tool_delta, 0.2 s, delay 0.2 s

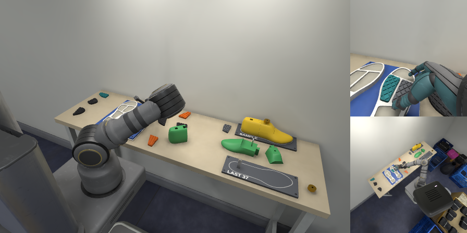R -152 610 940, -55 76 35, 53 -1 85, 49, tips 13 -3 105, 12 80 105, 5 37 58. Base. Camera 662, 0 57 82, 100 -1 0

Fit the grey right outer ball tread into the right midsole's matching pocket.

R498498470501483500498t501501500i500500500m500500505 B500500500
